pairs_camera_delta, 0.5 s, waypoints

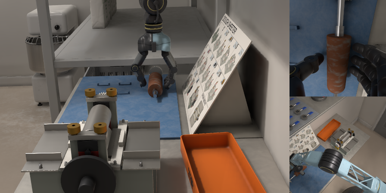R 37 -56 1475, 4 93 36, 100 -3 -4, 61, tips 0 -44 176, 30 41 178, 0 41 178, -30 41 178. Camera 503, -4 -94 -35

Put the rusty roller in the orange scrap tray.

position x=+0 y=+0 z=+0 grip=-17 thumb thumb_x=+0 thumb_y=+9 thumb_z=+0 index index_x=+0 index_y=-11 index_z=+0 middle middle_x=+0 middle_y=-9 middle_z=+0 ring ring_x=+0 ring_y=-11 ring_z=+0
